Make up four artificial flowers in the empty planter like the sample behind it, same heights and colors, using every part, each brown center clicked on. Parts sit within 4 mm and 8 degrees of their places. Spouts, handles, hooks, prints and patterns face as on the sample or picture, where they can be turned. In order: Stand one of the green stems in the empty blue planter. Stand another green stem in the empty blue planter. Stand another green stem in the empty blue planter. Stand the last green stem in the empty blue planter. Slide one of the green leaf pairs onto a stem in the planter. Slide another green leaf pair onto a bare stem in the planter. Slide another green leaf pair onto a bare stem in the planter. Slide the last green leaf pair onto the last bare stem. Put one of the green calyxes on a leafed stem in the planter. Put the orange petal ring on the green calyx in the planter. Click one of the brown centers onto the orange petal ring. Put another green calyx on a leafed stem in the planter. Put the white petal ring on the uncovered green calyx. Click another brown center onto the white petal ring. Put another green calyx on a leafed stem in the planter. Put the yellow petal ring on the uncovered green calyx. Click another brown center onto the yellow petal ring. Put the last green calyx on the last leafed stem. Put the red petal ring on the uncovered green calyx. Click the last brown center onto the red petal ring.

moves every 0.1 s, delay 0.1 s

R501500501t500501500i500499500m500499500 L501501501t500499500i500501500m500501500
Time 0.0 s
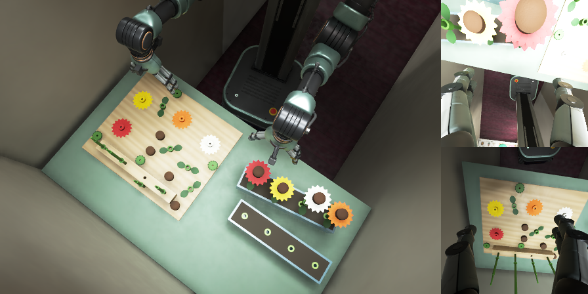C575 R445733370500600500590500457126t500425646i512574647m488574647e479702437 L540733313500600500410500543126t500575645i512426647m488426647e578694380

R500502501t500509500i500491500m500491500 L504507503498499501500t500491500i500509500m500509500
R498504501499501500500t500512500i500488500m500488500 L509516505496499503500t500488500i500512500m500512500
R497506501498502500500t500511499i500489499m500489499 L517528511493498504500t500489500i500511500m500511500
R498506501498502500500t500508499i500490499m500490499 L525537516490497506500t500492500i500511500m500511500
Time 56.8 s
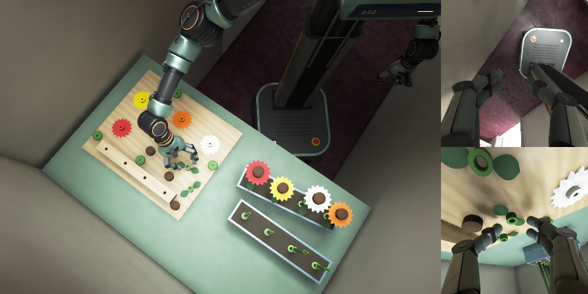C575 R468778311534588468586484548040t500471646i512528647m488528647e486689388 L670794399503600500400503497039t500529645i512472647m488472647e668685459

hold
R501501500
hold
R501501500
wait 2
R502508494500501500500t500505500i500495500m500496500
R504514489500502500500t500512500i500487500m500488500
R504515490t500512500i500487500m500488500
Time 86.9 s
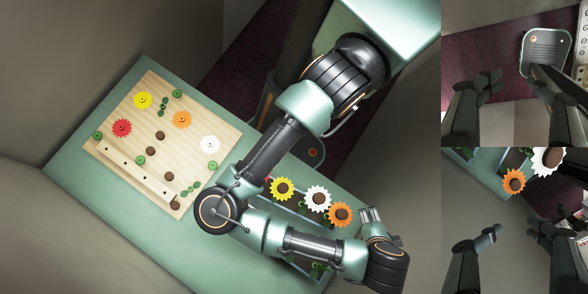C575 R592701254536588531472478594040t500471646i512528647m488528646e499668264 L642794399502600502424503435039t500529645i512472647m488472647e603685445

B478491495
B463484492
B452480490
B450479489
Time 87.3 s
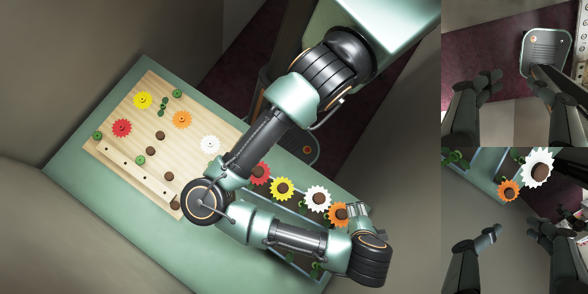C575 R581701259536588531474478594040t500471646i512528647m488528646e490668269 L634794403502600502423503437039t500529645i512472647m488472647e597685449

B453480489
B465485492
B480492496
hold
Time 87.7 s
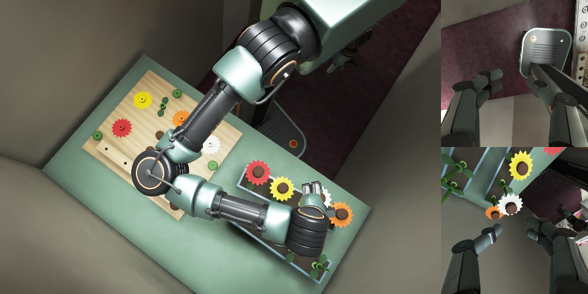C575 R558701269538588529476479595040t500471646i512528647m488528646e469668282 L615794412503600501421503439039t500529645i512472647m488472647e580685458

hold
R505502498
hold
hold
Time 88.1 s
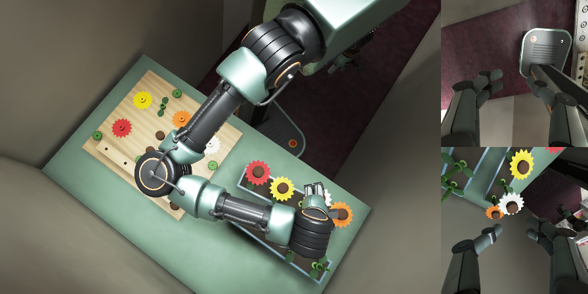C575 R561701268537588529477478595040t500471646i512528647m488528646e467668282 L617794411502600502421503439039t500529645i512472647m488472647e580685459

hold
hold
hold
hold
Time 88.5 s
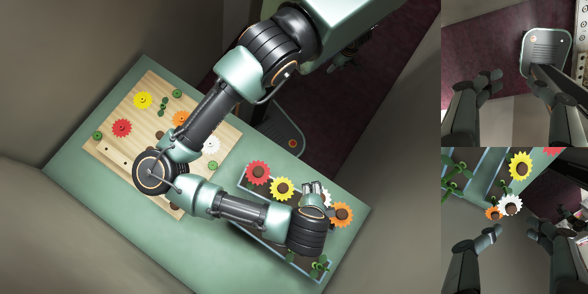C575 R559701269537588529477478595040t500471646i512528647m488528646e467668282 L616794411503600501421503439039t500529645i512472647m488472647e579685459

hold
R494509494501501500500
R489518486502503500500
R483528477503506500500
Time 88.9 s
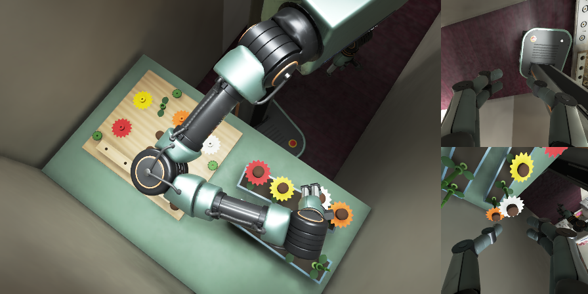C575 R558703267537588530478477595040t500471646i512528647m488528646e467667283 L616794411502600501421503439039t500529645i512472647m488472647e579685459

R478535471503509500500
R475539468503511500500
R474540468503513500500
R474541469502516501500
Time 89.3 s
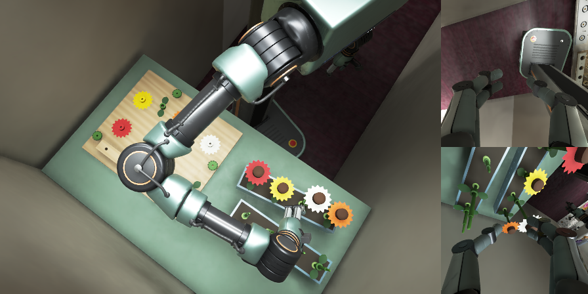C575 R549718255542586529490473596040t500471646i512528647m488528646e461658284 L616794411502600501421503439039t500529645i512472647m488472647e579685459

R474540470502518502500
R474539473501519502500
R475537476501519502500
R476534478501519502500
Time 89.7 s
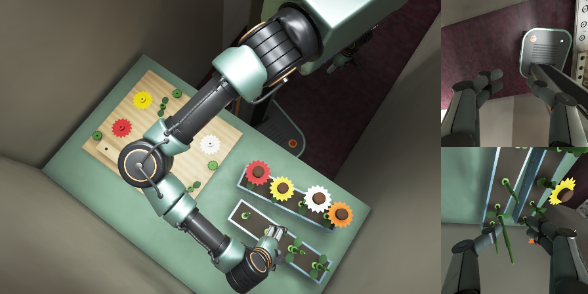C575 R538734242546586520516470594040t500471646i512528647m488528646e460662287 L616794411502600501421503439039t500529645i512472647m488472647e579685459

R477532481500519502500
R477530484500519503500
R478529487500519503500
R478527489500520503500
